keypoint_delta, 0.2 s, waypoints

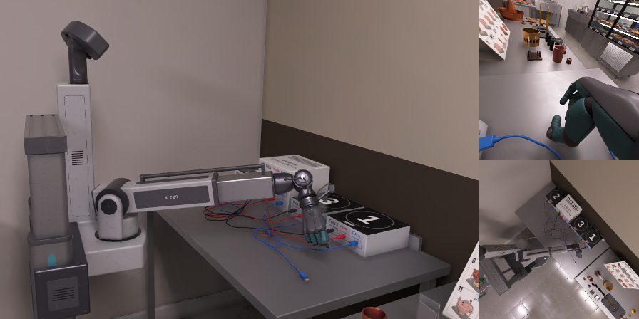R 309 624 1397, 42 91 0, -16 8 -98, 9, tips 17 28 104, 18 68 105, 6 36 86, -9 31 78, -18 32 70. Base. Camera 683, 1 24 97, 100 -3 0

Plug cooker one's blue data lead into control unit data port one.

R470499488504502470483502468t499500500i499500499m499500500r500500499l500500500 B500500500
